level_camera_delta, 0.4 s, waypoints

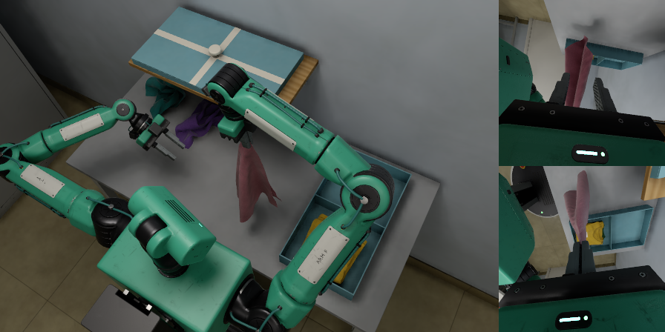R -79 941 619, 11 99 -7, 51 1 86, 2. L -330 1196 762, 73 53 -44, 51 0 86, 40. Base. Camera 1452, -7 86 50, 100 8 0

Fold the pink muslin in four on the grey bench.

R501500500501500501498 L500500500500500500500 B500500500
